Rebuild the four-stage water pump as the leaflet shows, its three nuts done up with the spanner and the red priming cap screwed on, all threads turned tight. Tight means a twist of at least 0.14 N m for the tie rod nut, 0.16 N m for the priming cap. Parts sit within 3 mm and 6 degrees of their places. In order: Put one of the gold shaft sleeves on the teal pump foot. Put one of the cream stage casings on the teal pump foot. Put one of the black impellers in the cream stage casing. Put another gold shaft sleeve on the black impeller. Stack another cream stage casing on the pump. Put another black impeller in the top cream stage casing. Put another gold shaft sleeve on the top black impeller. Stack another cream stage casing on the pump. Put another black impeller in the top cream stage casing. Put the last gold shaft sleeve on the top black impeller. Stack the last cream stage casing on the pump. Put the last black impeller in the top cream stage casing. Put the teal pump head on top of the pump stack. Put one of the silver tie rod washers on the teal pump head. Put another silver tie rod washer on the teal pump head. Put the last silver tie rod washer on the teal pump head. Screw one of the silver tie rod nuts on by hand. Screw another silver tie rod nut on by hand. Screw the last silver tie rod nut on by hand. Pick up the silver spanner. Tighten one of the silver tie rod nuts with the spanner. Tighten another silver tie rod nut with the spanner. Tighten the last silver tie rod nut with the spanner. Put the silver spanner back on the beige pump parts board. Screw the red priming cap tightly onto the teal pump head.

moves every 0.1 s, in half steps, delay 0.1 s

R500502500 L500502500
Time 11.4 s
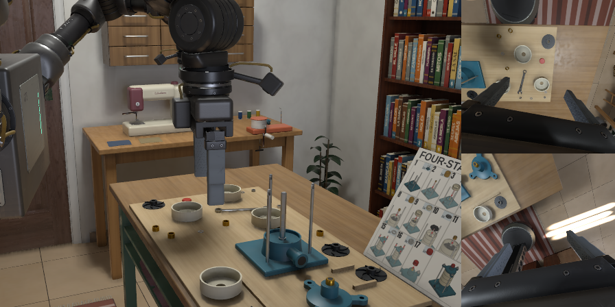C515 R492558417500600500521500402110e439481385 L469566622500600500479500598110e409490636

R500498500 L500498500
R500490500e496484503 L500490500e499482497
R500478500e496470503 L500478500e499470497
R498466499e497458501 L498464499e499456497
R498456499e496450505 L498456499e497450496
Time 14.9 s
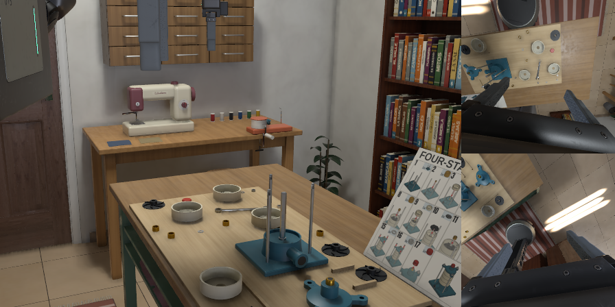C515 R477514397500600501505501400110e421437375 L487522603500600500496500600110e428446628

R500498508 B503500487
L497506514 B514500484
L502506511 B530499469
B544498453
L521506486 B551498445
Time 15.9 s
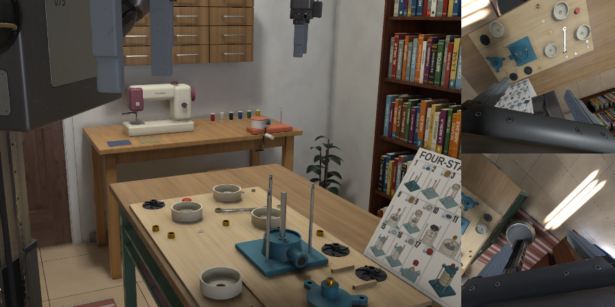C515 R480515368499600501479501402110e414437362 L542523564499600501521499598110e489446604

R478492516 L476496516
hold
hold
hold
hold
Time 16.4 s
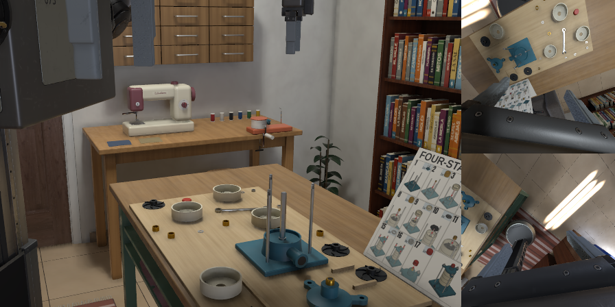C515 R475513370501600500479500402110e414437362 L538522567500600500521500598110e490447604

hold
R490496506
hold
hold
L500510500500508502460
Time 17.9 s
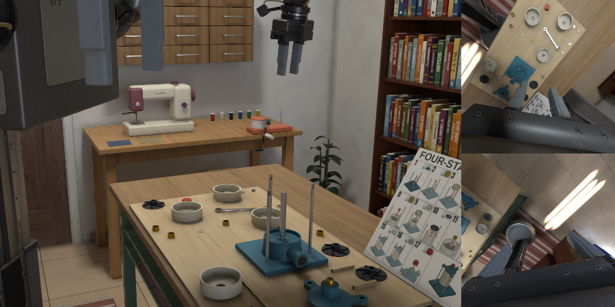C515 R477514369500600500479500402110e414437362 L534537570492599509571500570033e494450602

L484536510506540506500
L486536510506540504500
L488536510506540504500
L490536508508540504500
L488536508508540502500e506498488
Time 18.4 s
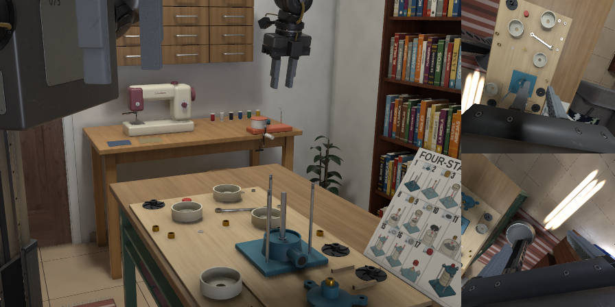C515 R477514370500600500479500402110e414437362 L530545573492598517591500541033e497453601

L488536508508540502500e506498488
L486536508508542502500
L486536508508540502500e510518502
L488536508508540500500e510522508
L490536508508540500500
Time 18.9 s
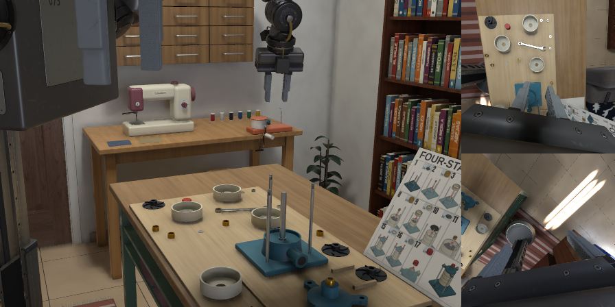C515 R477514369500600500479500402110e414437362 L527554574498597526600500507033e500456600

L490536508508540500500
L488536508508540500500
L486536506508540498500
L486536506508540498500
L486536506508540496500
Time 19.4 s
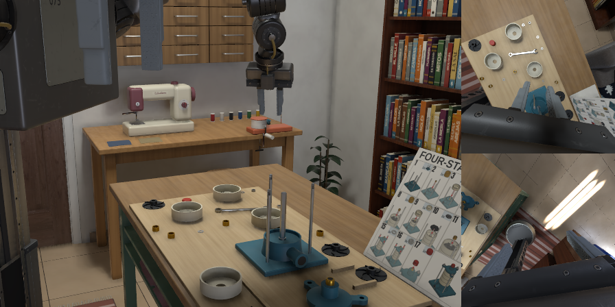C515 R477514369500600500479500402110e414437362 L525562576508595531597500475033e502460599

L488536506508540496500
L488536506506540496500
L486538506506542496500e508530512
L486536506506540496500e508538516
L486536506506540496500
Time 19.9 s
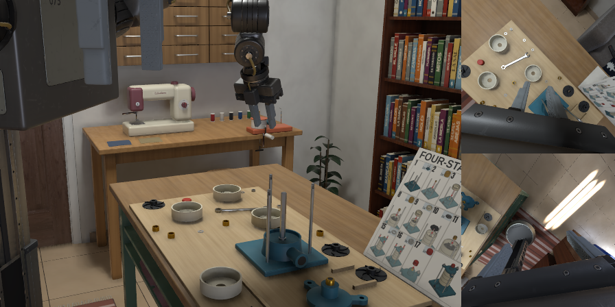C515 R477514369500600500479500402110e414437362 L521571578524592532580500440033e506469600

L488536506506540494500
L486538506506540494500
L486536504506540494500
L486536504504540492500
L486536506504542492500
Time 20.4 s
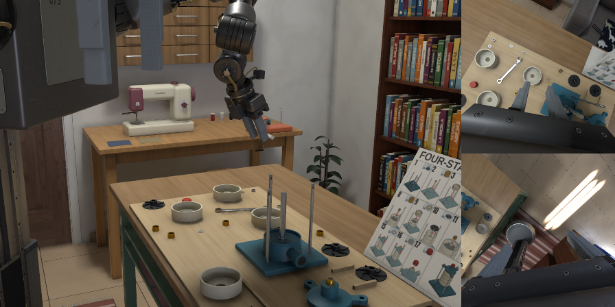C515 R477514369500600500479500402110e414437362 L518579579537589526558500418033e508477602

L486536506504540492500
L486538506502540492500
L484540504502542492500
L484538504500540492500e416578617
L484534502500536492500e388588626
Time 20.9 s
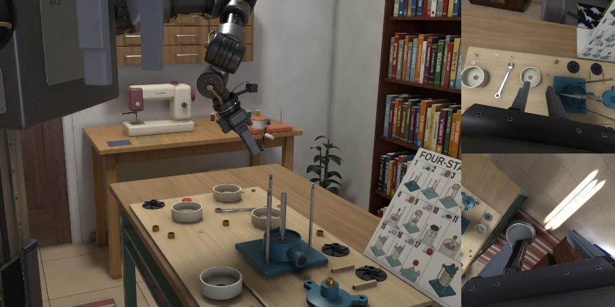C515 R477514369500600500479501402110e414437362 L514589579551585512522500402033e499495620

L486530504498532492500e358580628
L488528504498532494500e346560612
L488526504498530494500e351540592
L492520504498530492500e369516566
L492522504498532492500e395500547
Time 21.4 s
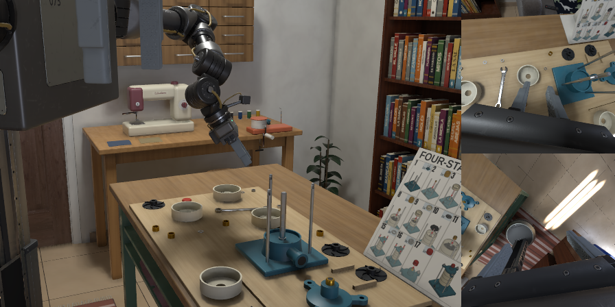C515 R477514370501600500479500402110e414437362 L511595581555583500499500400033e473509641

L492526502496536490500e418496531
L490532504496540490500
L488534506496542490500
L486534506494542490500
L484534504494542490500
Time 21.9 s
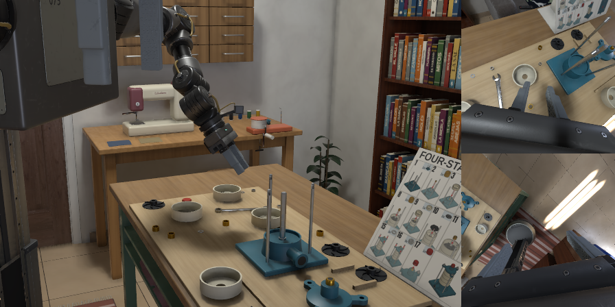C515 R477514370500600500479500402110e414437362 L507603582557579479464501407033e455510648

L484536504494542490500
L484536504494542492500
L484536504494542492500
L484536504494540494500
L482538506494540494500
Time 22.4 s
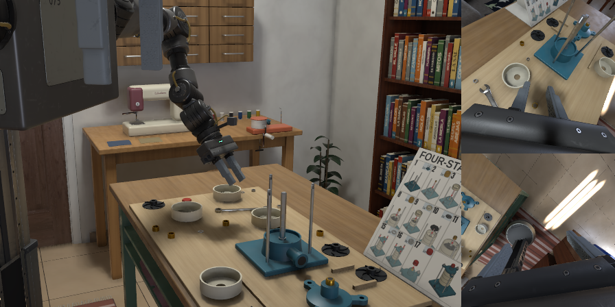C515 R477514370500600500479500402110e414437362 L504611583552574457436500423033e453510649

L482538506494540494500
L482536506492540496500
L484536506492540496500
L488530506494534496500
L492520502
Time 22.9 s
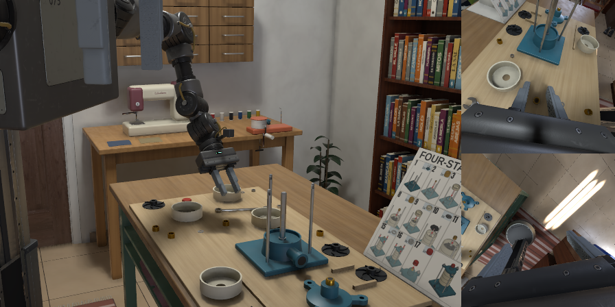C515 R477514370500600500479500402110e414437362 L500619585537569438414500449033e456514647

hold
hold
hold
hold
hold
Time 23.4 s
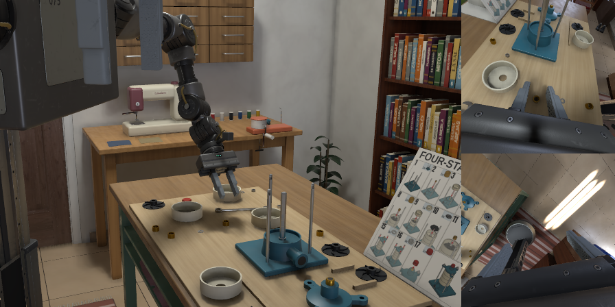C515 R477514369500600500479500402110e414437362 L499620585534568435411500453033e458515647

L502504500
hold
hold
hold
L494516502498516500500
L488530506494532498500
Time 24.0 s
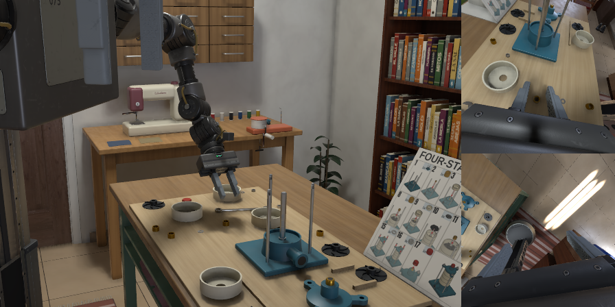C515 R477514369500600500479500402110e414437362 L499621585532568434410500456033e458516646

L486542508492536498500
L488544506494532498500
L492540502496522498500
L496532500498514498500
L498520500
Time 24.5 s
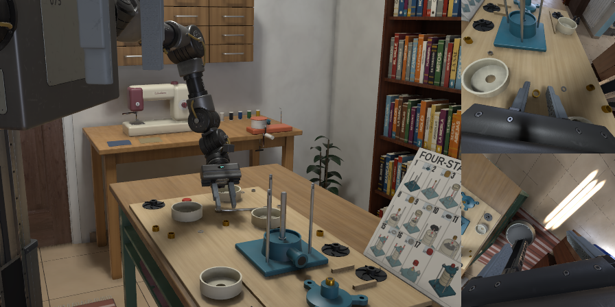C515 R477514370500600500479500402110e414437362 L496631586516564425402500479033e465524642

hold
hold
hold
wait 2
L502522494
L502540486
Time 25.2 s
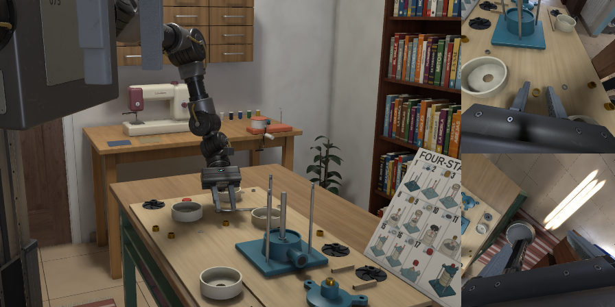C515 R477514370500600500479500402110e414437362 L496632586516564425402501479033e466526641

L500546486500500502500
L500536494
L500522500
hold
hold
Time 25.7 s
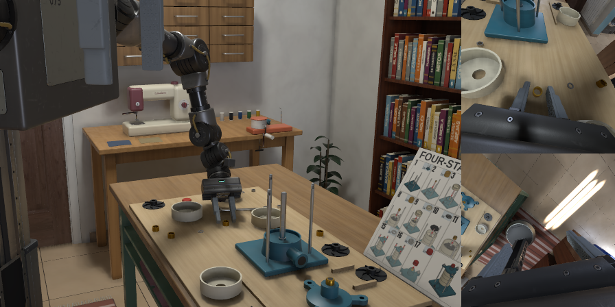C515 R477514370500600500479500402110e414437362 L497639584515564425402500479033e468532638

hold
hold
L500504500500500500483
hold
hold
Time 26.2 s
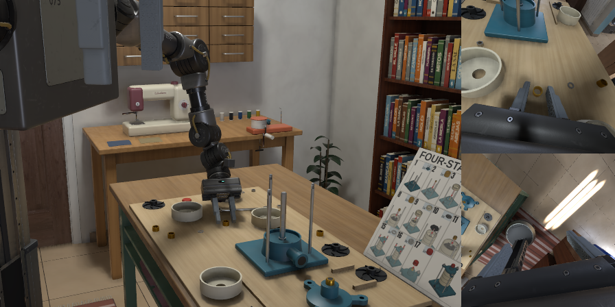C515 R477514370500600500479500402110e414437362 L496640584516564425402500479024e468532638

hold
L500502500
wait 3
L502490500
L504470496500502500500
L510448486500508500500
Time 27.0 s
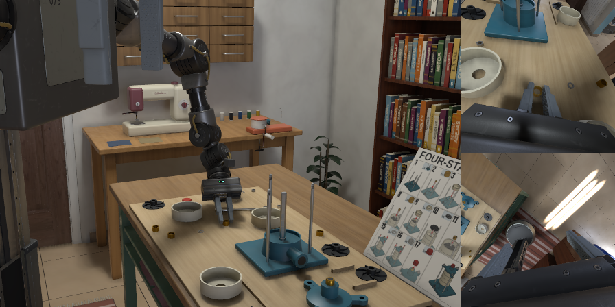C515 R477514370500600500479500402110e414437362 L497638584515564425402500479018e468530639

L518436470500516500500
L529424456500526500500
L537416447500532500500
L541410441500534500500
L541410441500534500500
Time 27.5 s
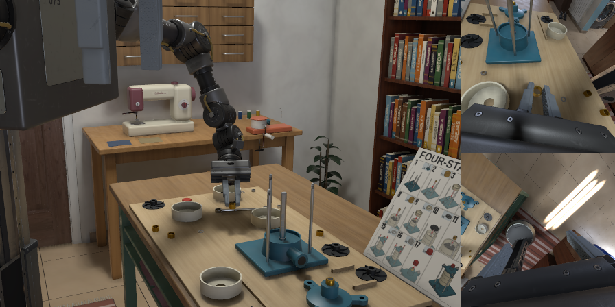C515 R477514370500600500479500402110e414437362 L503620575502564424400500498018e471518640

L539410443500534500500
L539408441500534500500
L541412439500534502500
L545418433500536502500
L551434425500536502500e589462433
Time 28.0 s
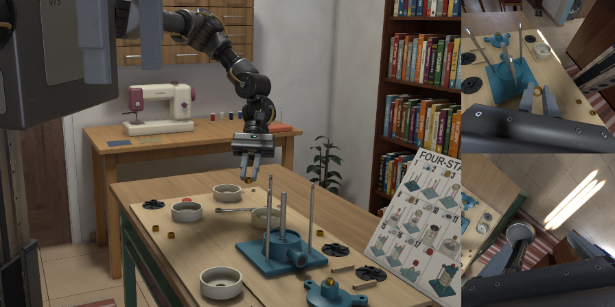C515 R477514370500600500479500402110e414437362 L511599562483565426403500523018e480511636

L557452417500536500500e601466415
L559474415500534500500e601478401
L557490417500532500500
L549508429500526500500
L537528445500518500500
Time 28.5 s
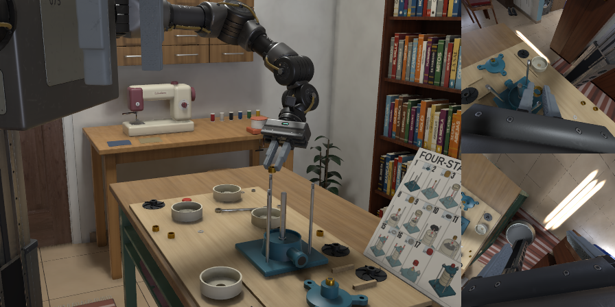C515 R477514369500600500479500402110e414437362 L525588542461564434414500551018e503506615

L520538466500510500500
L508538486
L502526498
L498514502
hold
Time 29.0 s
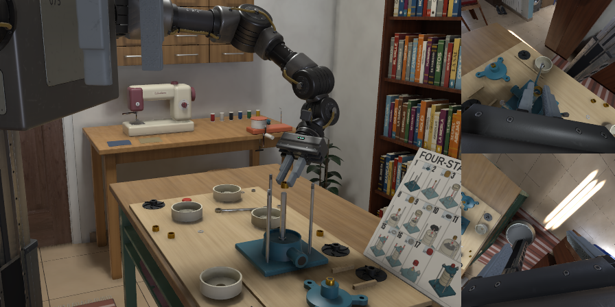C515 R477514369500600500479500402110e414437362 L530595534455564438419500558018e511510601

L500502500
hold
L500504500
L500510500500502500500
L498518500
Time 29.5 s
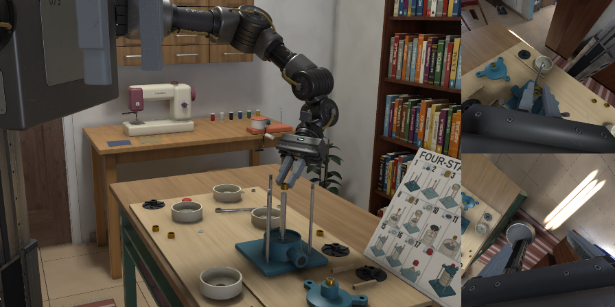C515 R477514369500600500479500402110e414437362 L530595534456564438419500558018e511510601

L498522500
L500526500
L500538500
L500550500
L500564500
